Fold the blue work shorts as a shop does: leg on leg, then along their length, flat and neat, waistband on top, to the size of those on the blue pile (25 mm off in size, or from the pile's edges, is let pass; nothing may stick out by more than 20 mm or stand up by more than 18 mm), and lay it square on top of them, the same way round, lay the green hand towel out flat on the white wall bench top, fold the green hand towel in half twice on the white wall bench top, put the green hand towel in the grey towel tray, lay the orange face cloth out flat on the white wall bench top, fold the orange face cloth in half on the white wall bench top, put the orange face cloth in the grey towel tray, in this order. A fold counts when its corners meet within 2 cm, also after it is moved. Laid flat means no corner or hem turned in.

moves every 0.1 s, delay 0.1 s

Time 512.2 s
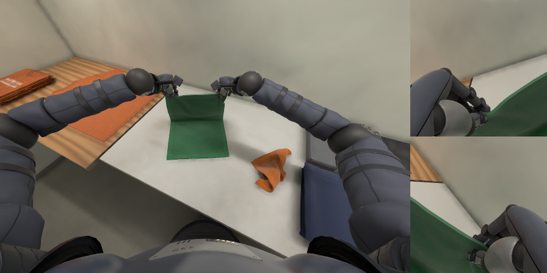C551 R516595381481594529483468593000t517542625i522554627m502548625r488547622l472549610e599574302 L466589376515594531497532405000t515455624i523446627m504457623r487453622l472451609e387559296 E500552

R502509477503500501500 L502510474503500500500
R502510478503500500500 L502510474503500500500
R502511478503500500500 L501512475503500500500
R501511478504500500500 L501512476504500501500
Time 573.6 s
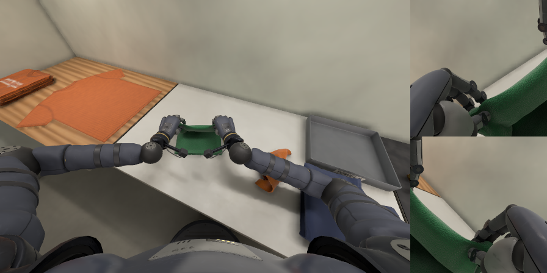C551 R512618355484577562479436574001t518544623i519562627m505558627r488549622l472551610e600606278 L471618356515577562480564426001t520457622i527439627m503442625r487448622l473447609e383576286 E500552

R501504489m500486493 L500503489m502511495
R500501496 L500501496
Lm501511495
hold
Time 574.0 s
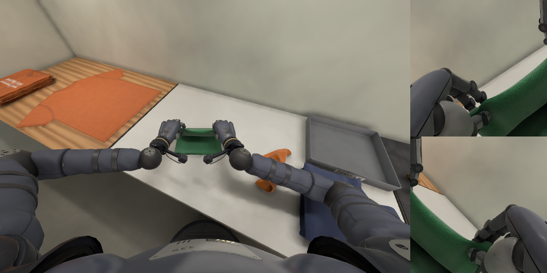C551 R512619352485578561480437575001t518544623i519562627m504558627r488549622l472551610e600606277 L471619353515577561480563425001t520457622i527439627m505442625r487448622l473447609e383576285 E500552

hold
Lt500471484i493523490
hold
hold
R500503497 L500502496499500500500
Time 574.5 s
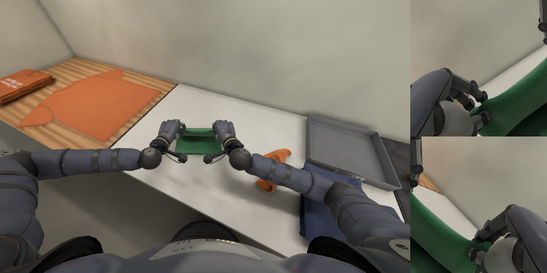C551 R512619352485578561479437575001t518544623i519562627m504558627r488549622l472551610e600606277 L471619353515578561480563425000t519457622i530440626m503442626r487448622l473447609e383576286 E500552

R500506492499500500500 L500505492i490521491
R501507489 L499508489499500500500e499501498
R501507488 L499508488i491522491
R501508489499500499500 L500507489499500500500
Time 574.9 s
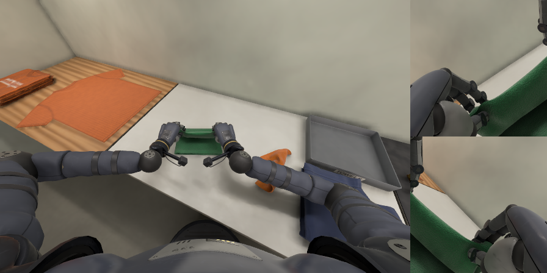C551 R511621349484578560479438575001t518544623i519562627m504558627r488549622l472551610e601608275 L471622350515578560480562424000t517456622i525439627m503442625r487448622l473447609e383577285 E500552

R501509490 L499508489i495524490r500501500
R501509490499500500500 L499509490499500500500
R501509489 L499509490499500500500l500501500
R501509490499501500500 L500509490
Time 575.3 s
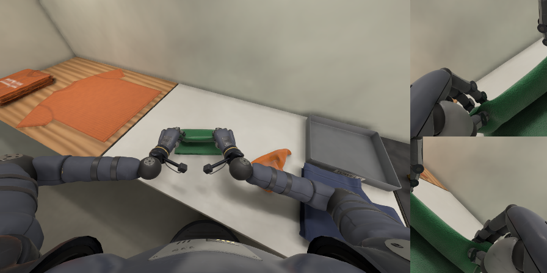C551 R511625344484579559479439576001t518544623i519562627m504558627r488549622l472551610e602610271 L471625345515579559480561423000t518456622i527440626m503442626r487449622l473447609e382579283 E500552

R501509491498501500500 L500509490499500500500
R500506494 L500506493
hold
Rt502530483
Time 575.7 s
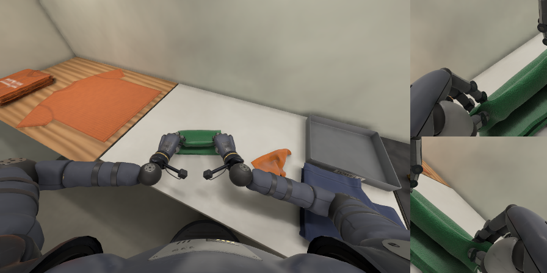C551 R511628341485580558479440577001t518544623i519562627m504558627r488549622l472551610e601611269 L471628342515580558480560423000t518456622i527440626m503442626r487449622l473448609e382581282 E500552

R501500499
hold
R501494502501500500500 L499493502501500500500
R500485505503500500500e501495507 L499485505503500500500
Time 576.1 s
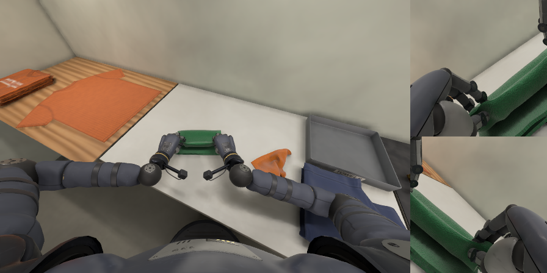C551 R512627341485580559479439577001t518544623i519562627m504558627r488549622l472551610e602611269 L471627342515579559480561423000t518456622i527440626m503442626r487449622l473448609e382581282 E500552

R500480507504500500500e501494509 L499480507504500501500
R501479507504500500500e501495508 L499479507504500501500
R501480506504500500500e500496507 L500479506504500500500
R501479505505500500500 L500479504504500500500
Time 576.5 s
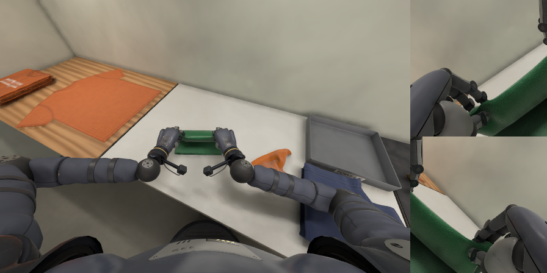C551 R512619344484576563479435573001t518544623i519562627m503558627r488549622l472551610e602608273 L471619345515576563480565427000t518456622i527440626m503442626r487449622l473448609e381578283 E500552

R501478504504500500500 L500479504504500500500e497491502
R501478503504500500500 L500479503505500500500e497491502
R500479503505501500500 L500479502505500500500e498493501
R500479502507501500500 L499479502506500500500e498495500
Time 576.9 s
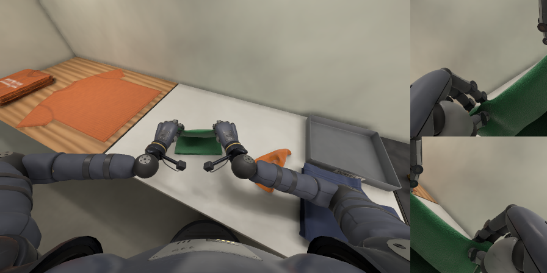C551 R512610346484572568479430569001t518544622i519562627m503558627r488549622l472551610e602607275 L471610347515572568479570431000t518456622i527440626m503442626r487449622l473448609e380575283 E500552

R500479501507500500500 L499479502507500500500e498496499
R501479501507500499500 L500479501507500500500e498497499
R501478501507500500500 L500480500507500500500e498496500
R500479500507500500500t502529484 L500480501507500500500
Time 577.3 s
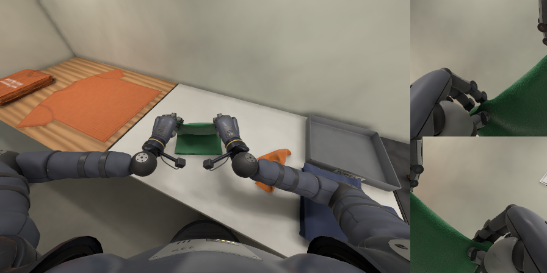C551 R512600347485564575479424561001t518545622i519562627m503558627r488549622l472551610e602606277 L471601347515565575480576439000t518456622i528440626m503442626r487449622l473448609e380573283 E500552

R500480500507500500500 L499479501507500500500
R500479500508500500500 L499479500508500500500
R501479500508500500500 L500480499508500500500
R501479500508500500500e500496504 L500480499508500500500
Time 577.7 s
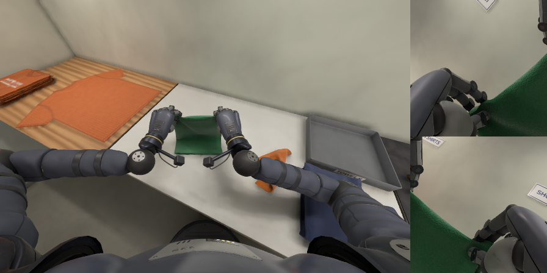C551 R512591347484556581479418552000t518545622i519563627m503558627r488549622l472551610e601605278 L471591348515556582480582447000t518456622i528440627m503442626r487449622l473448609e379572283 E500552

R501480499508501500500e500496504 L500479499508500500500
R500480498509501500500 L500479499509500500500
R500480498509500500500 L499480498509500500500
R500480498509500500500 L499481498509500500500m501512494e499497500
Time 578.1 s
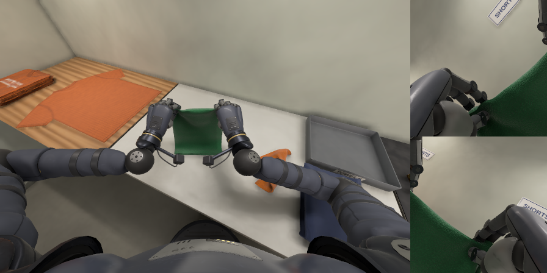C551 R512582347485545588479412542000t518545622i519563628m503558627r488549622l472551610e601604279 L471582348515545588480588458000t518455622i528440627m503442626r487449622l473448609e379571283 E500552

R500480497510500500500 L500480497510500500500e499496501
R500481497510500500500 L500481497510500500500
R501487498507500500500 L500487498506500500500
hold
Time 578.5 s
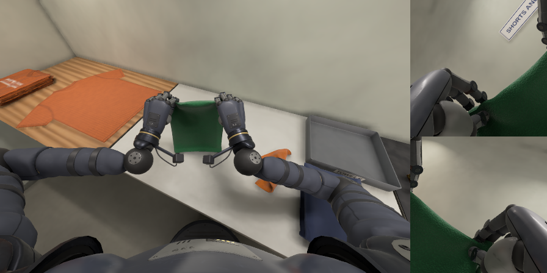C551 R512574346485534593479407531000t518546622i519563628m503558627r488549622l472551610e601604280 L471575347515534593480593469000t518455622i528440627m503442626r487449622l473448609e379570283 E500552

R500499499 L500499500501500500500
hold
R500500500
hold
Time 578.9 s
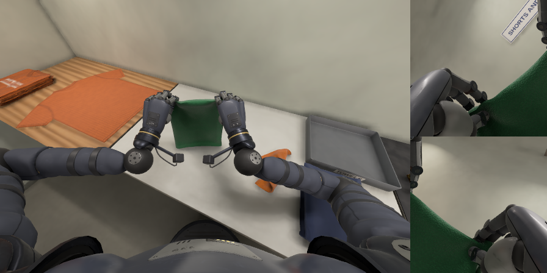C551 R511574346485534593479407530000t518546622i519563628m503558627r488549622l472551610e601604280 L471574347515534593480593470000t518455622i528440627m503442626r487449622l473448609e379571283 E500552

hold
hold
hold
hold
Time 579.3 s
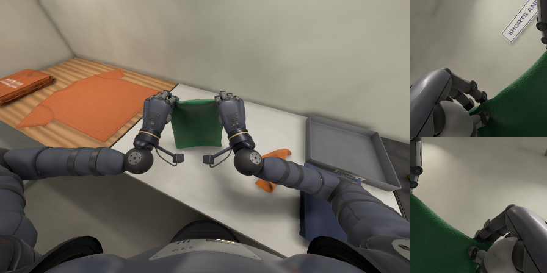C551 R511574346485534593479407530000t518546622i519563628m503558627r488549622l472551610e601604280 L471574347515534593480593469000t518455622i528440627m503442626r487449622l473448609e379571283 E500552

hold
hold
hold
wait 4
R501501506 L499501505
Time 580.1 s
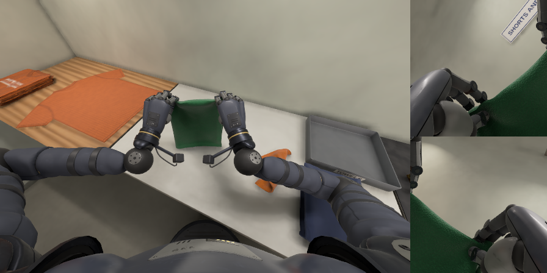C551 R511574346485534593479407530000t518546622i519563628m503558627r488549622l472551610e601604280 L471574347515534593480593469000t518455622i528440627m503442626r487449622l473448609e379571283 E500552

R501503512 L499503511
R500505514 L500505514
R500506514e500498503 L500506514
R501506513e500497503 L500507514
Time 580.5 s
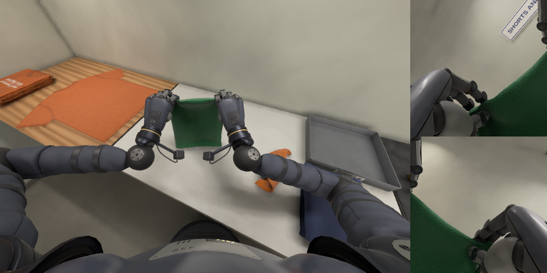C551 R511576350485534593479407530000t518546622i519563628m503558627r488549622l472551610e601603281 L471576351515534593480593469000t518455622i528440627m503442626r487449622l473448609e380571284 E500552

R501507513499500500500 L500507513
R501508512 L500508512499500500500
R500508511499500501500 L499509511498500500500
R500509511 L499510511
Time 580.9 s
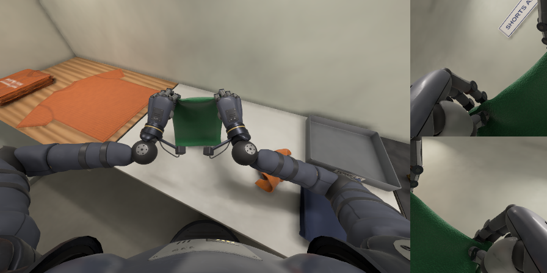C551 R512579356485535592479408531000t518546622i519563628m503558627r488549622l472551610e600603281 L471579357515535593480593468000t518455622i528440627m503442626r487449622l473448609e381572285 E500552

R500509511499500500500 L500510510499500500500e503500504
R501510511 L500510510
R501510510499500500500 L500510511499500500500
R501510510498500500500 L500510511498500500500
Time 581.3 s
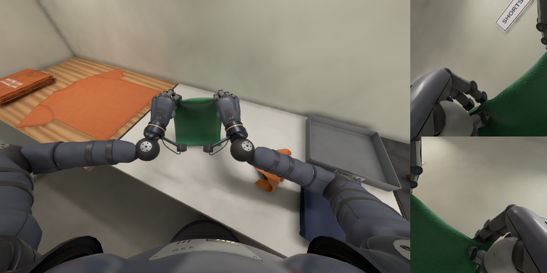C551 R511583361484536592479408533000t518546622i519563628m503558627r488549622l472551610e599604281 L471584362515536592480592467000t518455622i528440627m503442626r487449622l473448609e383573287 E500552

R501510510497501500500 L500510510497500500500
R500510510497501500500 L499510510497500500500
R500510510497500500500e499498504 L499510510497500501500t502472485
R500510510497500500500 L499510510497500501500
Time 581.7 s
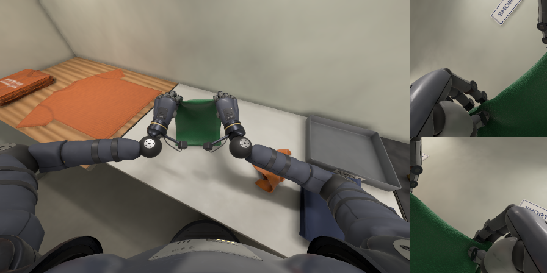C551 R511588365485540590479409537000t518546622i519563628m503558627r488549622l472551610e598604282 L471588366515540590480591463000t518455622i528440627m503442626r487449622l473448609e384574288 E500552

R501510509497500500500 L500510509497500500500
R501506506 L500506505
L500502501499500500500r500501499
hold
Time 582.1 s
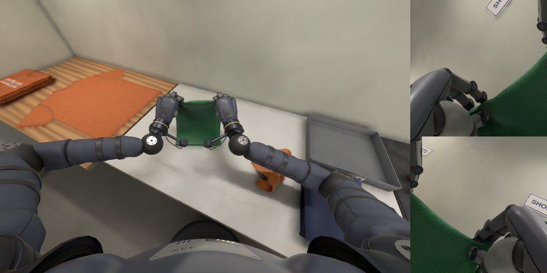C551 R512591368485543589479411540000t518546622i519563628m503558627r488549622l472551610e598604283 L471592369515543589479589460000t518455622i528440627m503442626r487449622l473448609e385574289 E500552

hold
Lr500501500
hold
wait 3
R500492495495500501500 L499492495495500500500e496489500
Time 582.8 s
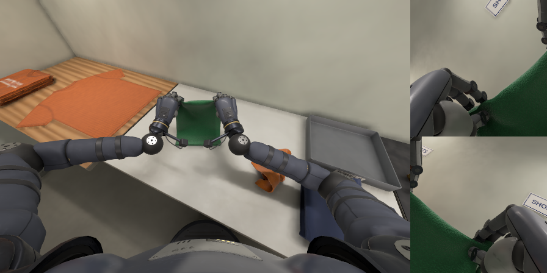C551 R512591368485543589479411540000t518546622i519563628m503558627r488549622l472551610e598604283 L471592369515543589479589460000t518455622i528440627m503442626r487449622l473448609e385574289 E500552

R500485490490500501500 L499485490490500500500
R501481487488501500500 L500482487489500500500
R501483487488501499500 L500482487488500500500
R500483488488500500500 L499482488488500500500
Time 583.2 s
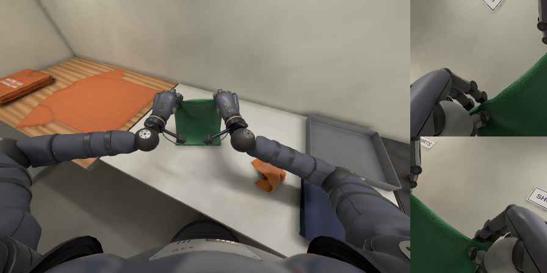C551 R512585363485557581479418554000t518545622i519563627m503558627r488549622l472551610e599599287 L471585364515557581480582446000t518455622i528440627m503442626r487450622l473448609e382567289 E500552

R500483489488500500500e501482515 L499483488488500500500
R500483488487500500500m501485493 L500483488487500500500
R501483488487500500500 L500483488487500500500
R501482489487500500500 L500482489487500500500t502471484e497476500
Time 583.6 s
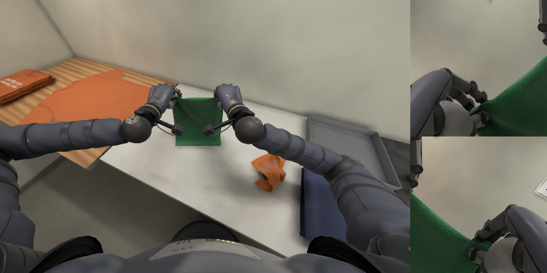C551 R512578358484571569479429568000t518544623i519562627m502557627r488549622l472551610e599591293 L471579359515571569480571432000t518456622i528440626m503442626r487450622l473448609e380558288 E500552

R500482490488500500500t502530483l500499500 L499482489487500500500e498474500
R500482490488500500500 L499482490488500500500
R501483490487501500500 L500483490488500501500
R501482490487501500500 L500482490487500501500
